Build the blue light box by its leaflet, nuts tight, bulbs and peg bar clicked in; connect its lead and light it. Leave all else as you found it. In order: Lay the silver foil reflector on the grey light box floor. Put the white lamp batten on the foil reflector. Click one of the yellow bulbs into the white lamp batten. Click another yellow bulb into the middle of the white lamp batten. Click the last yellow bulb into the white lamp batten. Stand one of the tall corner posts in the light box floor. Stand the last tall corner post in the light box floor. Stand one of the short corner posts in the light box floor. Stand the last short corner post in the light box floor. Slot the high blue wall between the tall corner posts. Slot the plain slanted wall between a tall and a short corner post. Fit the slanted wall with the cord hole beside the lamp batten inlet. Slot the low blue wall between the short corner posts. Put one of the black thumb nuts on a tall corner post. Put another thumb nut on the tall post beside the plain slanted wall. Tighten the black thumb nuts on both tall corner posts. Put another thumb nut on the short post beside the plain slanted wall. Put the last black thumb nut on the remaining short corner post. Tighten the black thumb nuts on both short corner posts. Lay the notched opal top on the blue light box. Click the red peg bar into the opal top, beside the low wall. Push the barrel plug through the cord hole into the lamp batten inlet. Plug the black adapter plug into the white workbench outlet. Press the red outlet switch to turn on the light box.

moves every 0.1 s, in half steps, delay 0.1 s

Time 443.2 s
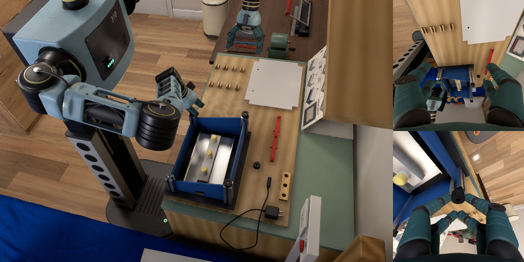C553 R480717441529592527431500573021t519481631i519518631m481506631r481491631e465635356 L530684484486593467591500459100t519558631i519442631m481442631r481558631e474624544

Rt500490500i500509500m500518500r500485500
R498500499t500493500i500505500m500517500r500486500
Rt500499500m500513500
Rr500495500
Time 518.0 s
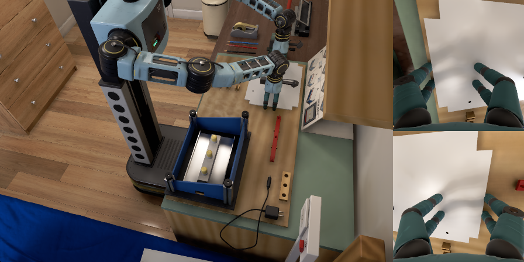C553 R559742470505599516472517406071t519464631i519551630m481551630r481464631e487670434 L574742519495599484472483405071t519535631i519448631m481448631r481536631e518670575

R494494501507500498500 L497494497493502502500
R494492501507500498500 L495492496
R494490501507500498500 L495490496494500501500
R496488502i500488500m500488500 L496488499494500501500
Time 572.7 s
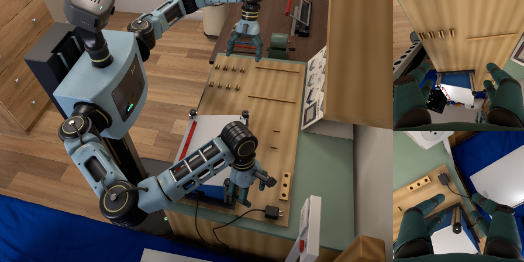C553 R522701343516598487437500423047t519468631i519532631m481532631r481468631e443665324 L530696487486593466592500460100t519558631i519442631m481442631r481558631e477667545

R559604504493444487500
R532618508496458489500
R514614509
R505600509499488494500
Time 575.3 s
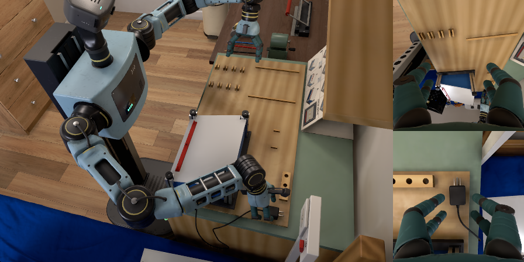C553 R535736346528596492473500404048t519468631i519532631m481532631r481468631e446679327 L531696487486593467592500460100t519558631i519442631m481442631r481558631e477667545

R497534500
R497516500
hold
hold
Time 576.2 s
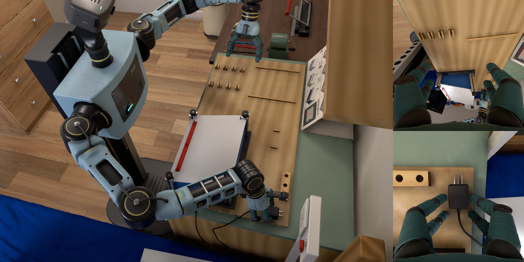C553 R534742346528596492473500404029t519476630i519521629m481520629r481482629e446682327 L531696487486593467592500460100t519558631i519442631m481442631r481558631e477667545

Rt500525490i500466483m500476487r500522488
Rt500525490i500465482m500480489r500519489
Rt500524491i500466483m500481490r500518491
Rt500523492i500467485m500483491r500517492
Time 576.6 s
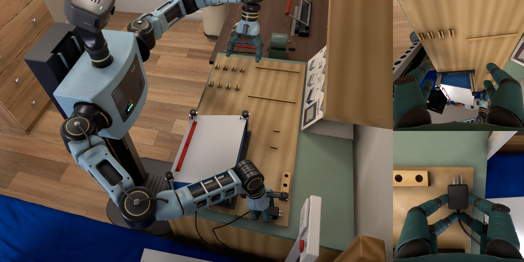C553 R534742347528596492473500404027t519478629i519521629m481508625r481493625e446682327 L531696487486593467592500460100t519558631i519442631m481442631r481558631e477667545

Rt500522492i500469486m500484492r500515492
Rt500520493i500470487m500485493r500514493
Rt500518494i500473489m500487494r500511495
Rt500517495i500475491m500490496r500509496
R498486499t500525490i500465482m500480488r500519488
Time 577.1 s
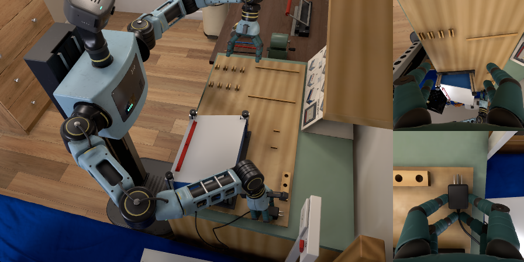C553 R534742347528596492473500404028t519478630i519522630m481508626r481493626e446681327 L531696487486593467592500460100t519558631i519442631m481442631r481558631e477667545

R498462499t500532484i500456472m500471479r500528479
R498434490t500532484i500455471m500470478r500529479
R495410475500502500500t500532484i500454470m500470478r500529479
R492398460500504500500
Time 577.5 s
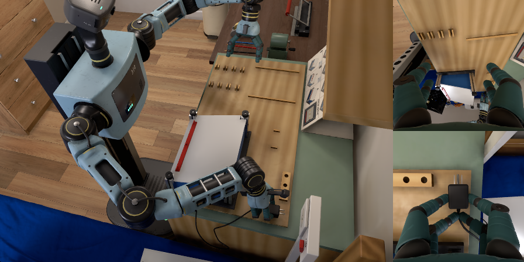C553 R534734345528596492473500404027t519478630i519521630m481507626r481494626e445678326 L531696487486593467592500460100t519558631i519442631m481442631r481558631e477667545

R491396451500506500500
R492406452
R494418457500506500500
R495434465
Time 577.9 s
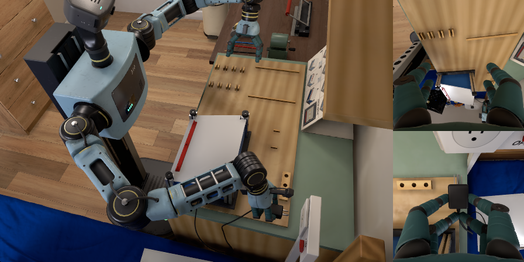C553 R533719338528596492471500404027t519478630i519521630m481507626r481494626e444673324 L531696487486593467592500460100t519558631i519442631m481442631r481558631e477667545

R494450472
R494468482
R496482489
hold
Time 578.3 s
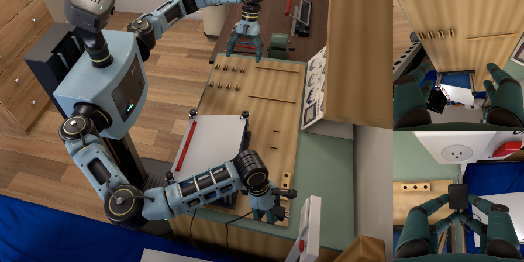C553 R533711334528596491469500405027t519478630i519521630m481507626r481495626e443670323 L531696487486593467592500460100t519558631i519442631m481442631r481558631e477667545

R498496499
hold
hold
hold
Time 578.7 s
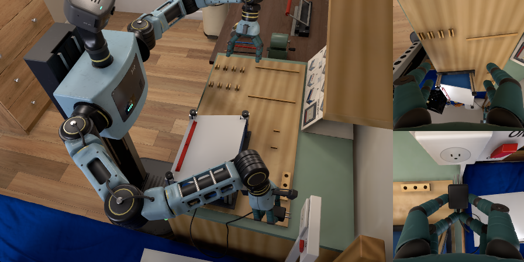C553 R533711334528596491469500405027t519478630i519521630m481507626r481495626e443670323 L531696487486593467592500460100t519558631i519442631m481442631r481558631e477667545

hold
R510498498500498500500
R522496495500494500500
R529496493
R526496493
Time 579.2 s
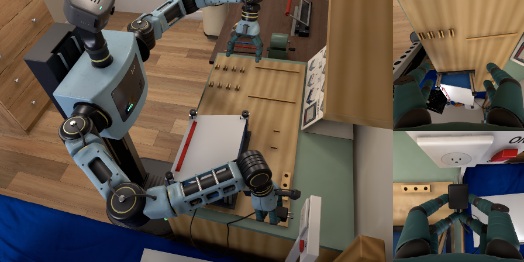C553 R535711333528596492471500404027t519478630i519521630m481507626r481495626e444669324 L531696487486593467592500460100t519558631i519442631m481442631r481558631e477667545

R517496495
hold
hold
hold
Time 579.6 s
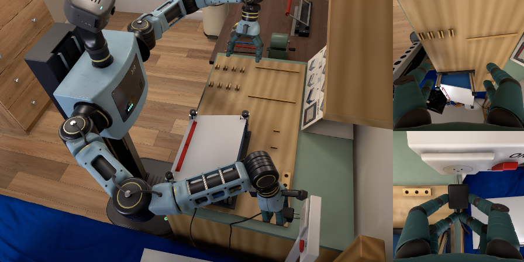C553 R538710332528596492472500404027t519478630i519521630m481507626r481495626e447669327 L531696487486593467592500460100t519558631i519442631m481442631r481558631e477667545

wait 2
R501498498
R505498497
R508498496
R508500496
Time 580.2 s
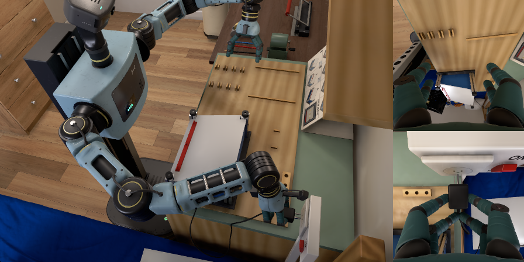C553 R539710332528596492472500404027t519478630i519521630m481507626r481495626e448669327 L531696487486593467592500460100t519558631i519442631m481442631r481558631e477667545

R508500496
R508498496
R510498498
R511498496
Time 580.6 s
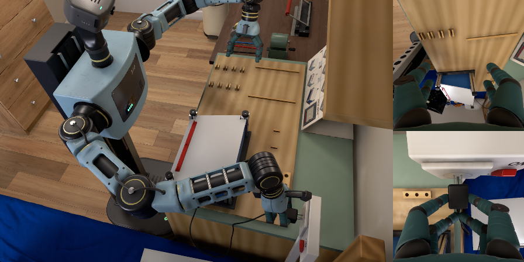C553 R541710332528596492472500404027t519478630i519521630m481507626r481495626e449669329 L530696487486593467592500460100t519558631i519442631m481442631r481558631e477667545

hold
hold
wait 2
R498500499
hold
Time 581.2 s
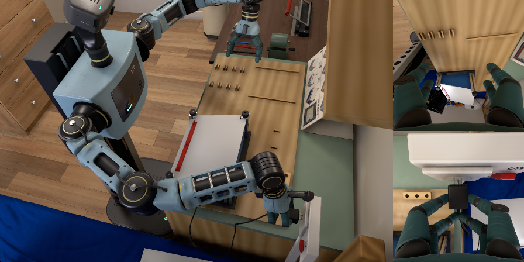C553 R542710331528596492472500404027t519478630i519521630m481507626r481495626e451668330 L530696487486593467592500460100t519558631i519442631m481442631r481558631e477667545

hold
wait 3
R501498498
R505498497
R511498496
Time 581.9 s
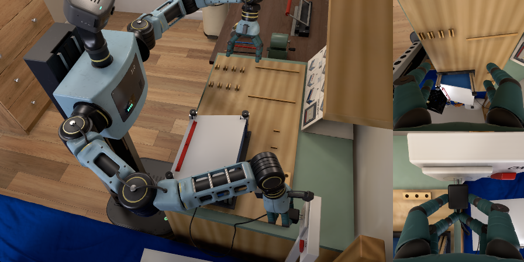C553 R542710331528596492472500404027t519478630i519521630m481507626r481495626e451668330 L530696487486593467592500460100t519558631i519442631m481442631r481558631e477667545

R514500496
R515500494
R515500494
R516500493
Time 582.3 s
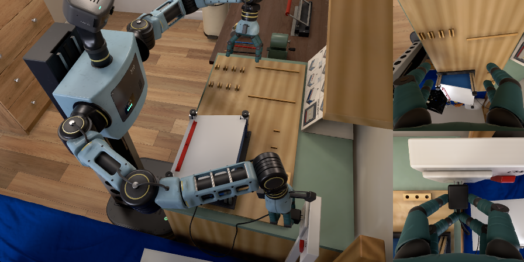C553 R543710331527596492472500404027t518478630i519521630m481507626r481495625e452668332 L530696487486593467592500460100t519558631i519442631m481442631r481558631e477667545

R518502494
R518502494
R518502494
R516502493
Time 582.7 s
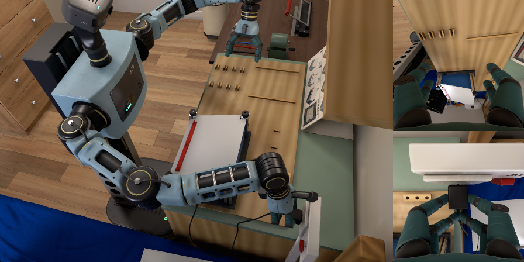C553 R545710331527596492472500404027t518478630i519521630m481507626r481496625e454668334 L530696487486593467592500460100t519558631i519442631m481442631r481558631e477667545

R515500494
R518500494
R519500492
R522500492
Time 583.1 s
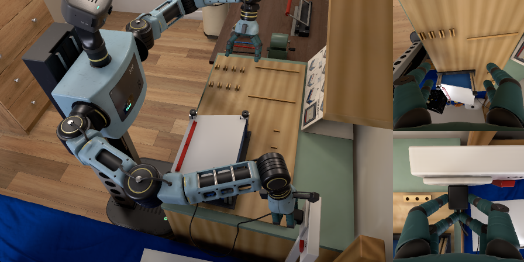C553 R545710331527596492471500404027t518478630i519521630m481506626r481496625e455668335 L530695487486593467592499460100t519558631i519442631m481442631r481558631e477667545

R523500491
R526500490
R529500490
R508506496500500500500
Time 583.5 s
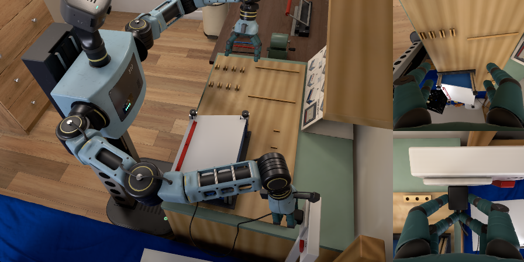C553 R545710330527596492472500404027t518478630i519521630m481506626r481496625e456668336 L529695487486593466592499460100t519558631i519442631m481442631r481558631e477667545

R505504497
R508504496
R508502496500500497500
hold
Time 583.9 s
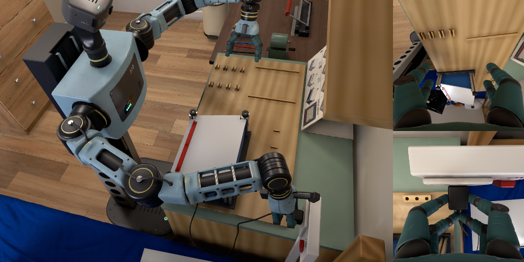C553 R545710331526596492472500404027t518478630i519521630m481506626r481496625e455668335 L530696487486593467592499460100t519558631i519442631m481442631r481558631e477667545

hold
R507498498
R504498498500500500500t501527488i500461478m500478486r500520487
Rt500510497i500483494m500499499r500498500
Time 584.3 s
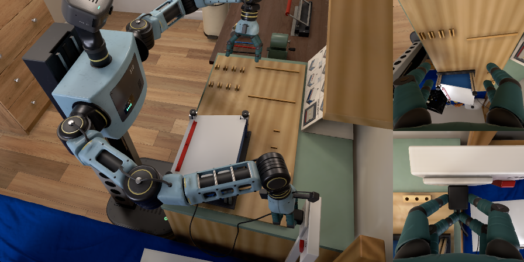C553 R545710331527596491472499404027t518478630i519521630m481506626r481496625e454668334 L530696487486593467592499460100t519558631i519442631m481442631r481558631e477667545

Rt500494501i500505500m500520505r500478505
Rt500491501i500510501m500525505r500473506
Rt501490501i500511501m500524504r500474504
Rt501494500m500512501r500488501
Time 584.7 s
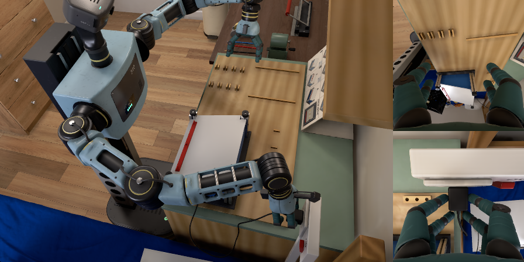C553 R546710330527596491472499404036t518473631i519525631m481520630r481480630e455668334 L531696487486593467592500460100t519558631i519442631m481442631r481558631e477667545

Rt500499500i500502500m500504500r500497500
hold
Rm500499500
hold
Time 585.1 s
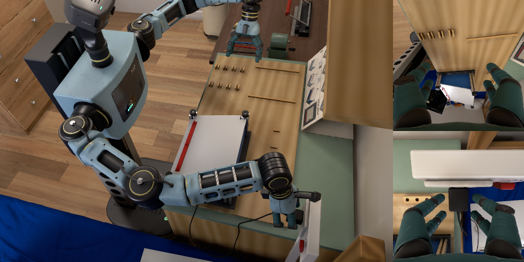C553 R546710330527596491472499404047t519468631i519532631m481532631r481468631e454667334 L530696487486593467592500460100t519558631i519442631m481442631r481558631e477667545

hold
R494474495t500512500i500488500m500489500r500512500
R491452485498500496500m500488500
R485454467493496477500t500508500i500492500m500492500r500508500
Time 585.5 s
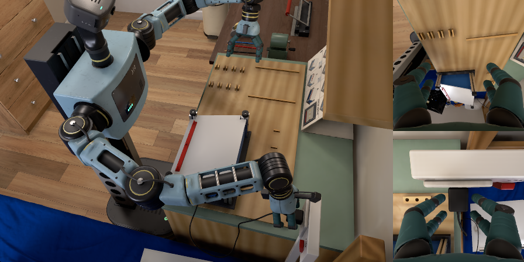C553 R546710330527596491472499404041t518472631i519529631m481529631r481471631e454667334 L531696487486593467592500460100t519558631i519442631m481442631r481558631e477667545

R475476451489492457500t500507497i500490497m500490497r500510497
R472498446486488442500t500508497i500488496m500488496r500512496
R471508448485486433500t500508498i500488497m500489497r500512497
R474512456486484432500t500501501i500496500m500497500r500504500
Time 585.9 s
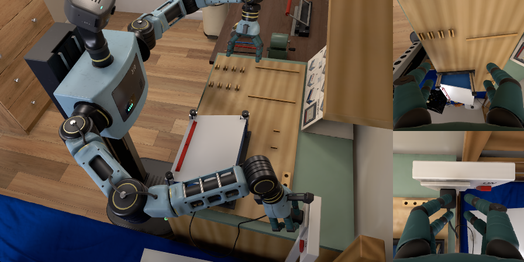C553 R544704324545588487475499403017t518483629i519516629m481516629r481485629e443668323 L531696487486593467592500460100t519558631i519442631m481442631r481558631e477667545

R476512460488484433500t500510497i500484494m500485494r500515494
R478510464490486440500t500496502i500508503m500507503r500492503
R479510465492488447500
R483510470494490459500
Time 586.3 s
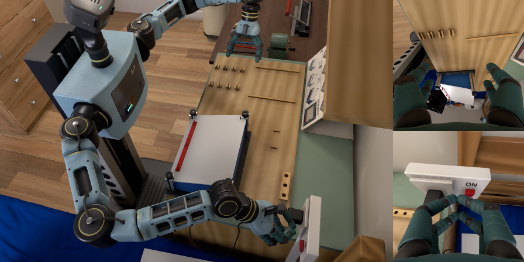C553 R541706316575564486482499402000t518489628i519505627m481507627r481493627e423674313 L531696487486593467592500460100t519558631i519442631m481442631r481558631e477667545

R486512479496492471500
R490508487498496483500
hold
hold
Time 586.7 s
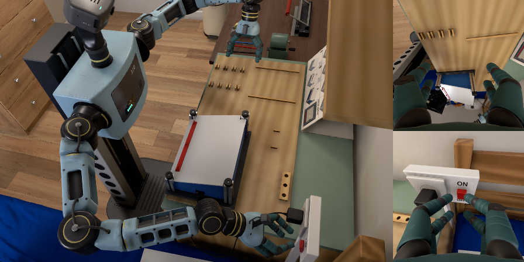C553 R539707312587548488486499401019t518482631i519518631m481517631r481482631e415677311 L530696487486593467592500460100t519558631i519442631m481442631r481558631e477667545

hold
hold
Rt500503501i500500501m500500501r500500501
Rt500514501i500495502m500496502r500504502
Rt500533497i500500507m500500507r500500507
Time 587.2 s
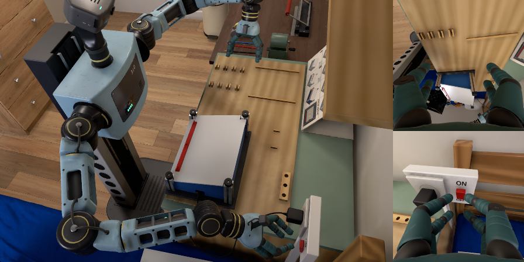C553 R539707312587547488486499401017t518484632i519518632m481518631r481482632e414677311 L531696487486593467592500460100t519558631i519442631m481442631r481558631e477667545

Rt500546488i500494507m500494507r500506507
Rt500537486i500494505r500506505
Rt500526485i500491502m500494502
Rt500516488i500488500m500496501r500504500
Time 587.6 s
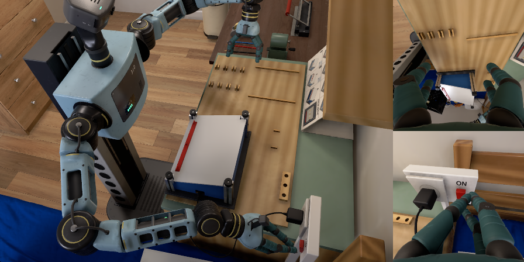C553 R539707312587547488486500401000t518518630i519528641m481513639r481487639e414677311 L531696487486593467592500460100t519558631i519442631m481442631r481558631e477667545

Rt499508494i500491500m500498500
Rt496504496i500477494m500498495r500502495
Rt490492501i500481484m500496484r500504484
Rt487486501i500485470m500502474r500498475
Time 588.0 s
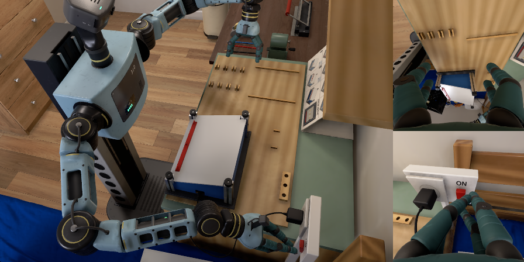C553 R539707312587547488486499401000t516516630i519526641m481509637r481491637e414677311 L531696487486593467592500460100t519558631i519442631m481442631r481558631e477667545

Rt489486501i500491468m500505474r500495474
Rt495491500i500497479r500495482
Rt496494500i500501489
Ri500501495m500504497r500496497
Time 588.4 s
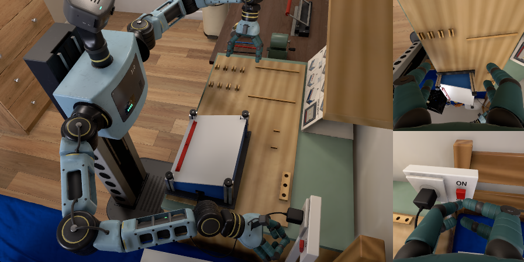C553 R539707312587547488486499401000t503501631i519514610m481512609r481488609e414677311 L531696487486593467592500460100t519558631i519442631m481442631r481558631e477667545

Ri500500497m500501497r500499497
R506502499t499500501i500499498m500500497r500500497
R518506497
R528508494501500498500t499502500i500499499
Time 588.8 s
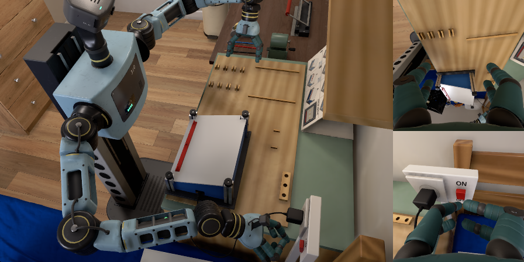C553 R539707312587547488486500401000t502499632i519514607m481513606r481487606e414677311 L530696487486593467592500460100t519558631i519442631m481442631r481558631e477667545

R530510491t500501500i500499499
R523506493i500499499
hold
R504500498
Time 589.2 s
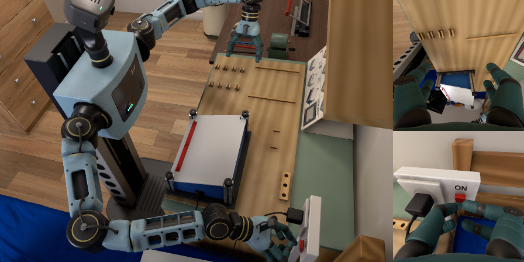C553 R544709311588547488487500401000t502500632i519513606m481513606r481487606e419678312 L531696487486593467592500460100t519558631i519442631m481442631r481558631e477667545

hold
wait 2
R500498500
R503498500
R507498498
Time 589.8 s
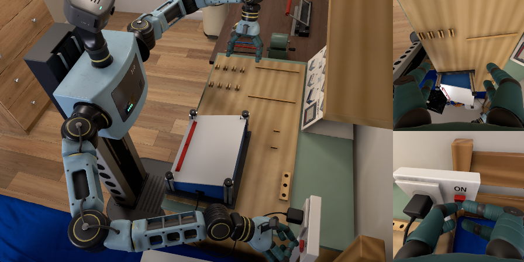C553 R545709310588547488486500401000t502500632i519513606m481513606r481487606e420678313 L531696487486593467592500460100t519558631i519442631m481442631r481558631e477667545

R510498498
R511498496
R515500494
R500500500
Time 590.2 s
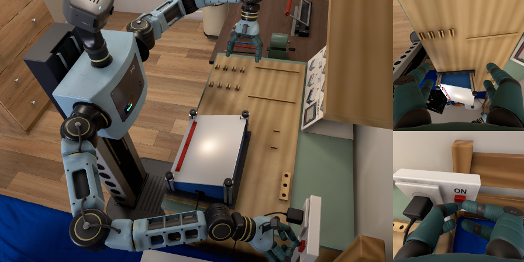C553 R546709310588547488487500401000t501501632i519513606m481513606r481487606e421679313 L530696487486593467592500460100t519558631i519442631m481442631r481558631e477667545

Rt500500501
hold
R500502497t500499501
R500502497
